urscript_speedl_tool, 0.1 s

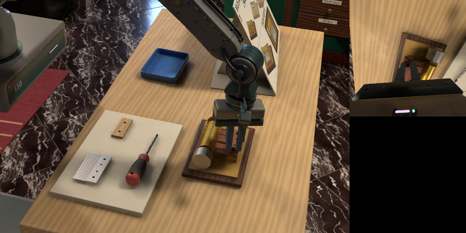R 174 838 1058, -1 100 0, -100 -1 -9, 13. Base. Camera 898, 2 58 81, 100 -4 0

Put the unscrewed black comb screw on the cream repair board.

speedl(in_tool([0.000, 0.000, 0.000, 0.01, 0.02, 2.24]), a=5)
rq_move(224)
set_base([0.000, 0.000, 0.00])
